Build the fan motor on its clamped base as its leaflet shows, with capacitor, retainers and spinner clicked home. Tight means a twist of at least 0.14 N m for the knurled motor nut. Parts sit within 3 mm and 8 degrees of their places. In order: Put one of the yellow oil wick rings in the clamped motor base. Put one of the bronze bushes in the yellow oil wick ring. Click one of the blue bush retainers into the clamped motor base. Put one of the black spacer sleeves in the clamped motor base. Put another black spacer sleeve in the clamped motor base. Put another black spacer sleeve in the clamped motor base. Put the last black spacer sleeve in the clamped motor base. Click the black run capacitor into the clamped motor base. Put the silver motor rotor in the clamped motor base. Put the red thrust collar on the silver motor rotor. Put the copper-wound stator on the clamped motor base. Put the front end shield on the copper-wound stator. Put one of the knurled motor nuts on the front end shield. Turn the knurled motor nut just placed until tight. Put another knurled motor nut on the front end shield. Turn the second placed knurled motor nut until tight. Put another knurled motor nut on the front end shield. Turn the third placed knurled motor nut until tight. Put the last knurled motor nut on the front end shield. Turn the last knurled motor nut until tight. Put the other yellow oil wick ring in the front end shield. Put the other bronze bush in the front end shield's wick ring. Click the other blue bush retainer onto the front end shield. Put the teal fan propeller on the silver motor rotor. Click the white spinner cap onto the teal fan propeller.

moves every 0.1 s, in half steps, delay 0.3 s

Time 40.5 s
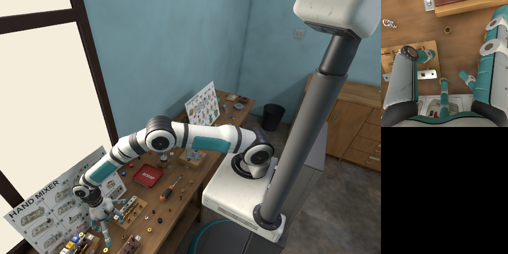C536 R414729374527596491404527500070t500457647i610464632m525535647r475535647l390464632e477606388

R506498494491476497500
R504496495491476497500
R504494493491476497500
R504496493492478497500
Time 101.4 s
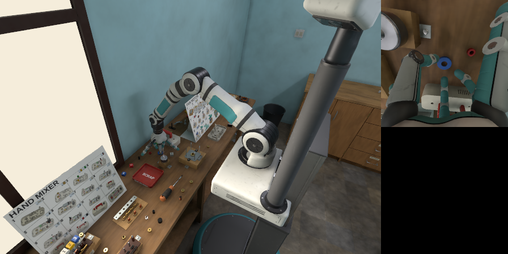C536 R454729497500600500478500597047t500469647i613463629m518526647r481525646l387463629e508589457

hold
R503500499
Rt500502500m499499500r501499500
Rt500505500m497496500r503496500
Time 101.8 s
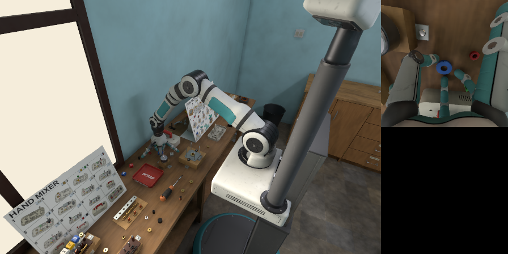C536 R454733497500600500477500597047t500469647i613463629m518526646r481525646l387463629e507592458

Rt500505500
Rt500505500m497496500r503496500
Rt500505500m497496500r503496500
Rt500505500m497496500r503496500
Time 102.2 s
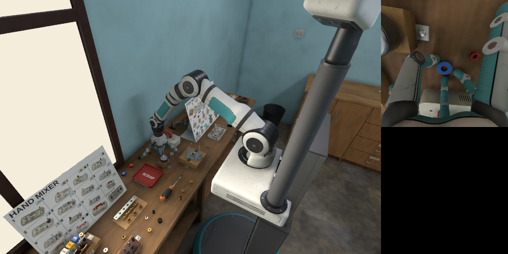C536 R454733497500600500477500597042t500472647i613463629m517524647r483523647l387463629e507592458

Rt500505500m497496500r503496500
Rt500502499i499500500m499499499r501499499
R502500501i499501501l501501501
Ri498501501l502501502
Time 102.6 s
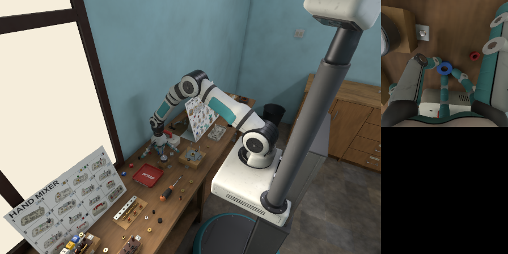C536 R454732497500600500477500597032t500476647i613463629m514520647r486520647l387463629e507592458

hold
hold
R502490501
R502480501
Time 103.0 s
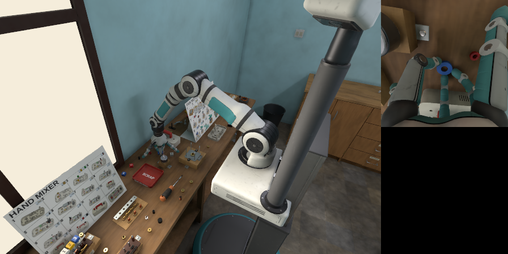C536 R454733497500600500477500597033t500476647i609465633m514520647r486520647l388464630e507592458

R502474501
R503470499
R503460499
R503452499
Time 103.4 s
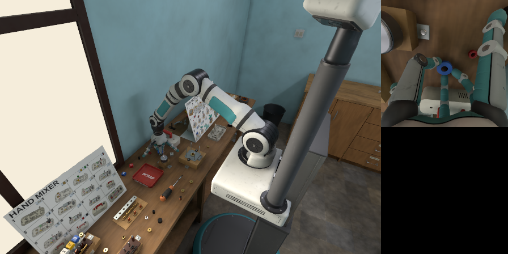C536 R454730497500600500477500597033t500476647i607466635m514520646r486520647l389464631e508591457

R504436501
R511422499500502500500
R539412490500508500500
R572414480498512499500
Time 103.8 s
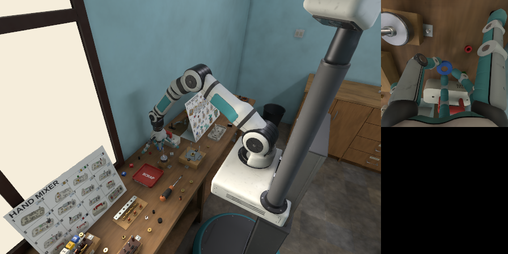C536 R454721497500600500477500597033t500476647i607466635m514520646r486520647l389464631e510585455

R602436474498516499500
R620460470500518500500
R627470468500518500500
R628474466498518499500
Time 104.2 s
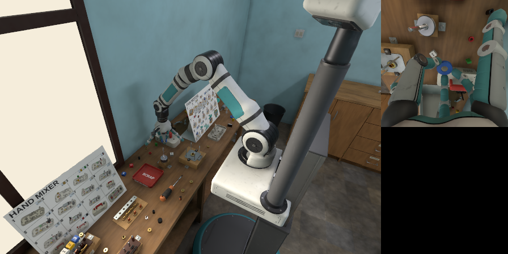C536 R465703494500600500484500599033t500477647i607466635m514520646r486520647l389464631e520569450

R626488467499518497500
R616508470499516497500
R579542481499512497500
R539570490
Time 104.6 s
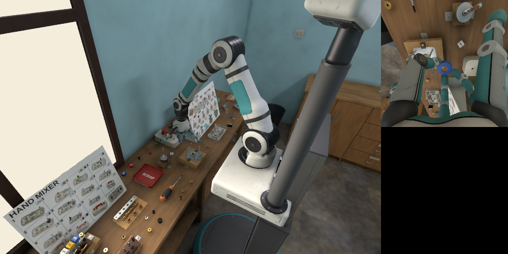C536 R493697486499600500498500600033t500477647i607466635m514520646r486520647l389464631e536554444

R514574496
R502560501500500500500
R500546500
R503534499
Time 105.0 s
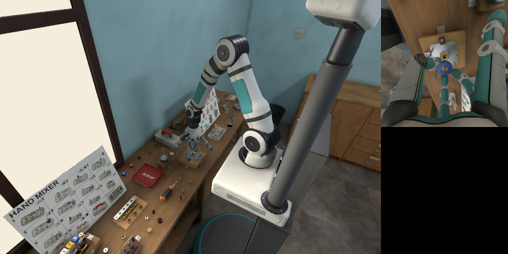C536 R507708482500600500505500600033t500477647i607466635m514520646r486520647l389464631e540553446

R503518499
hold
hold
hold
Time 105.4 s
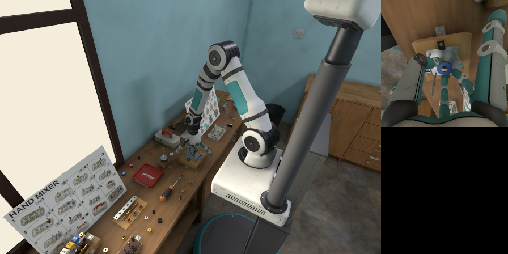C536 R507717482500600500505500600033t500477647i607466635m514520646r486520647l389464631e534560453

R502500501
R502502501
R502506501
R502510501
R502508501
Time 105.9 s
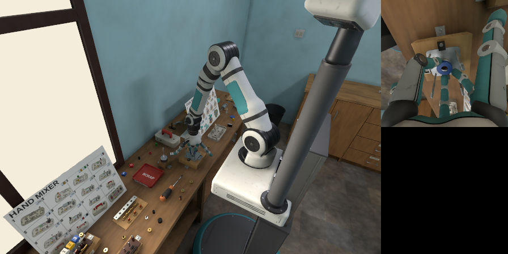C536 R507718482500600500505500600033t500477647i607466635m514520646r486520647l389464631e533561453

R503504499
R503502499
R503502499i503499497m500499500r500499500
Rt500501500i501500499
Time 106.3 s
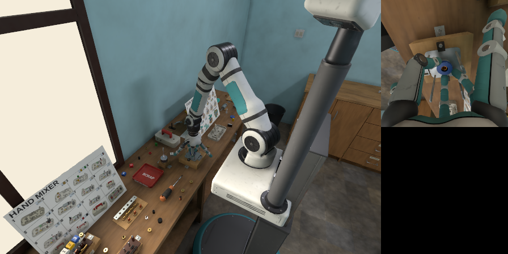C536 R507720483500600500505500600033t500477647i607466635m514520646r486520647l389464631e532562455

Rt500499500i501500500m500501500r500501500
Rm500501500r500501500
Rt500499500m501501500r499501500
Rt500498500i501500500m501501500r499501500
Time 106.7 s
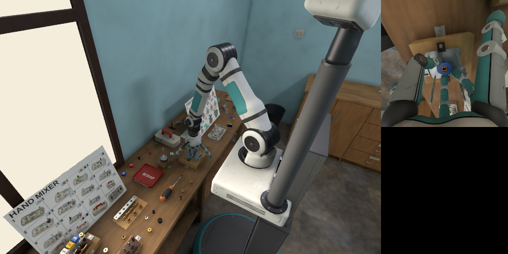C536 R507720482500600500505500600033t500476647i605466636m515520647r485520647l389464631e532563455

Rt500497500i501499499m501502500r499502500
Ri503499497m501501500r499501500l499500499
Ri504498496
Ri506498494l498499498
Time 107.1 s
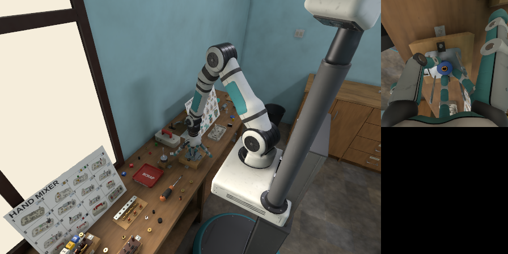C536 R507720482500600500505500600036t500474647i607466634m515522647r485521647l389464631e532563455

Ri507498494
Ri506498494
Ri504499496
Ri503499497
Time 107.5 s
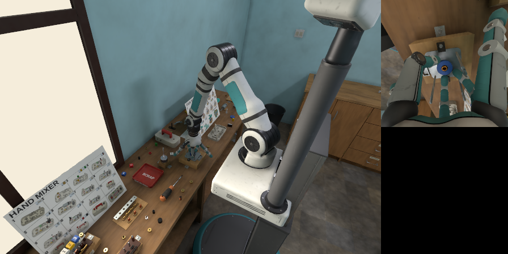C536 R507720482500600500505500600039t500473647i608465634m516522647r484522647l388464630e532563455

Ri502499498
R502500501
R502504501i503499497
R502506501
R504504499
Ri503499497
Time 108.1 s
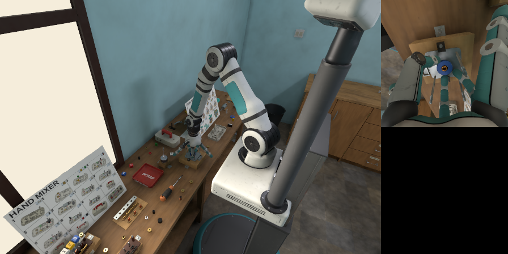C536 R507720483500600500505500600039t500473647i610464632m516522647r484522647l387463629e532563455

R504500501
R501498504
R499498504
R496498501
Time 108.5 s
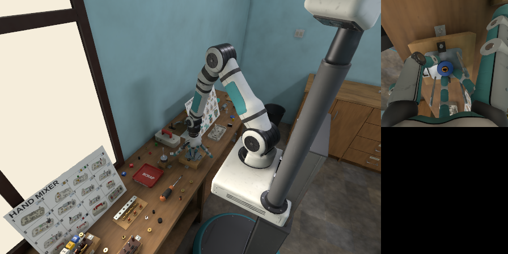C536 R508721483500600500505500600039t500473647i611464631m516522647r484522647l387463629e532563456

R497500497
R498500495
R502498494
R504498495
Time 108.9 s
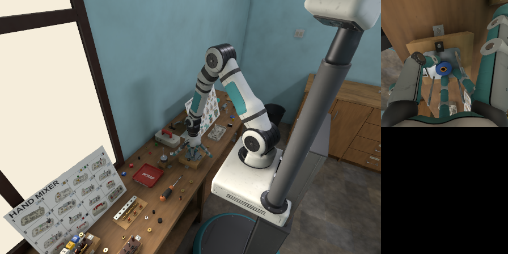C536 R507721483500600500505500600039t500472647i611464631m516522647r484522647l387463629e532564456

R506498496
R507498498
R508498503
R505498504
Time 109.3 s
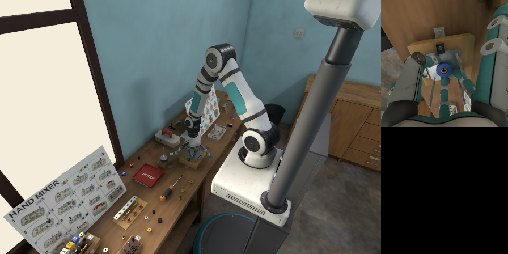C536 R507721482500600500505500600039t500472647i611464631m516522647r484522647l387463629e531564455

R501500503
R497500501
hold
hold
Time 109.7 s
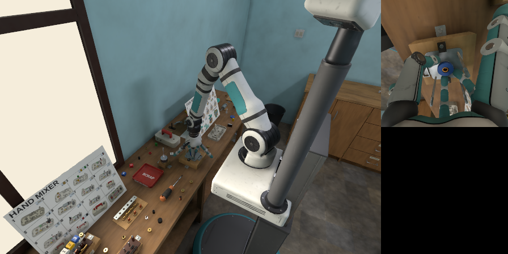C536 R508721482500600500505500600039t500472647i611464631m516522647r484522647l387463629e532563456

hold
R503492499
R502486501
R502484501
R501486498
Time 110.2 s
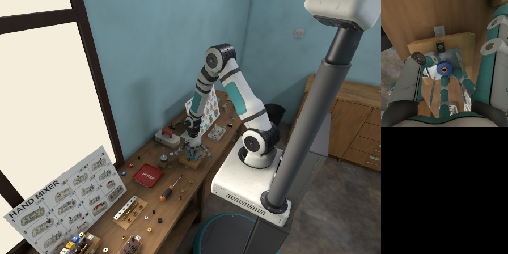C536 R507721483500600500505500600039t500472647i611464631m516522647r484522647l387463629e532564456

R501490498
R502496501
hold
Rt500503500i502499498m499498500r501498500
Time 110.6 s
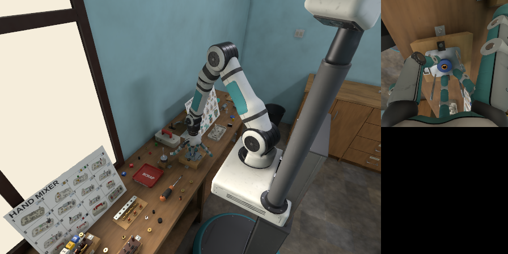C536 R507718482500600500505500600039t500472647i611464631m516522647r484522647l387463629e533562454

Rt500506500m497495500r503495500
Rt500509500m495493500r505493500
Rt500506500i501500499m496495500r504495500
Rt500506500m496495500r504495500
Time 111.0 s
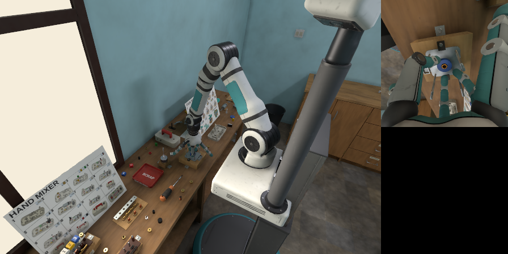C536 R507718483500600500505500600037t500474647i612464630m516522647r484522647l387463629e533561454

Rt500502499m499499499r501498499
Rt500509496i499500500m495494496r505493496l502501501
Rt500502500i502499498m499498500r502498500l500501500
Rt500504499i502499498m498497499r502497499l501500500
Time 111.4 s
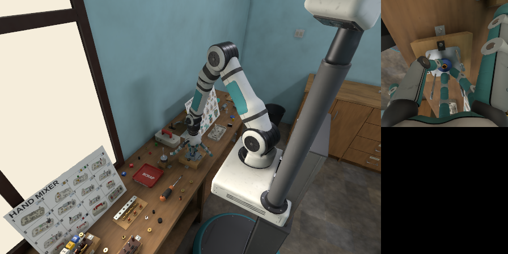C536 R507718483500600500505500600021t500482647i611464630m511515647r489515647l387463629e533561454

Rt500509495i500500499m495493496r505493496l503501503
Rt500498501i502500498m500500501r500501501l499499499
R503502499
R501508498
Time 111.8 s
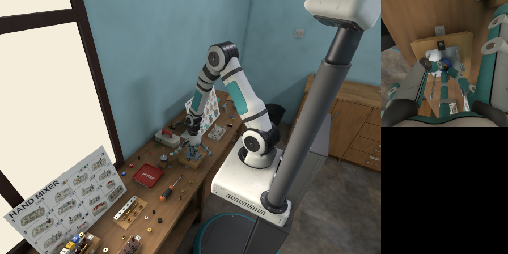C536 R507718483500600500505500600012t500488645i611464630m509512645r492511646l389464630e533561454

R500510500l499500499
R502510501
R502514501
R503518499m501502501
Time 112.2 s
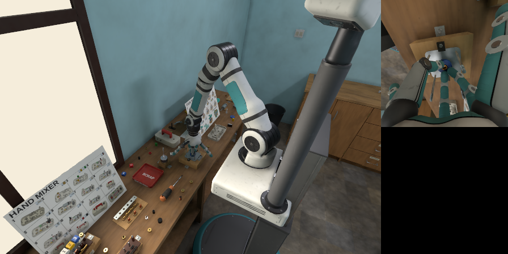C536 R507719483500600500505500600013t500485646i613464629m509512646r491512646l388463629e533562454

R503522499r499502501
R503524499t500499501
R502526501
Rm501502502
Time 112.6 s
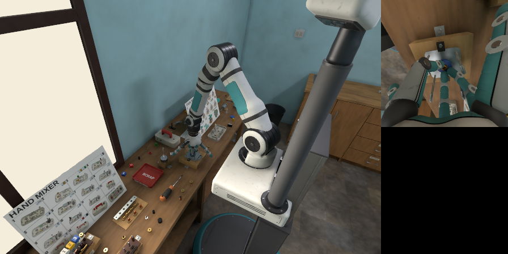C536 R507720483500600500505500600013t500485646i613464629m508511646r491512646l387463629e532562455

Rt500498502r499502502
Rm502503502
hold
Rr498503502
R502524501t500495502m503505502r497505502
R502512501t500490502m506509502r494509502
R502500501t500485502m509513502r491513502
R503486499t500481502m512516502r489516502
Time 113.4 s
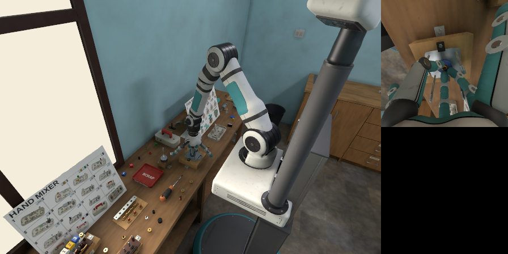C536 R507720483500600500505500600013t500485646i613464629m508512646r491512646l387463629e532563455

R503478497t500490500m507509501r492511501
R503482499t500500499m501501500r499501500
Rt500504499m498497499r502497499
Rm497496499r503496499
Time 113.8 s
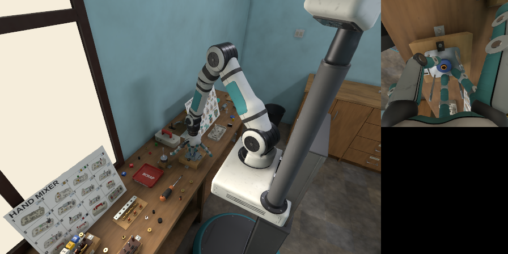C536 R507719483500600500505500600039t500472648i613464629m516522647r484522647l387463629e533562454

Rt500502500
R503496499r501498500
R503482499
R502468501
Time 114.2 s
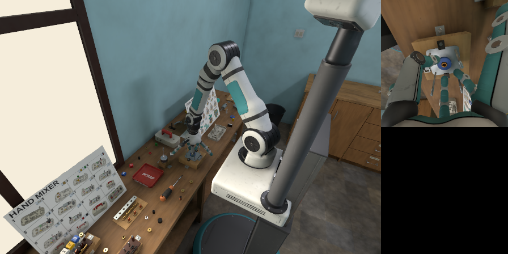C536 R507717483500600500505500600041t500472646i613464629m517523647r483524647l387463629e534560453

R502454501
R503442499t500502500m499499500r501499500
R503422499500496500500t500505500m497496500r503496500
R500404500500490500500t500505500
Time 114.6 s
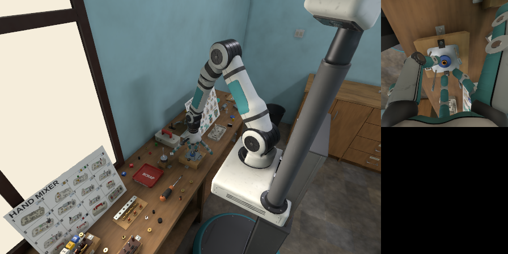C536 R507713483500600500505500600038t500473647i613464629m516522646r484522647l387463629e536558451

R498388499500484500500t500505500m497496500r503496500
R485386499500478500500t500504499i499500501m498497499r502497499l501500501
R445428500500470500500t500511495i495501504m494492496r506492496l503501503
R403482500498464499500t500502499i500499500m499499499r501499499l500500501
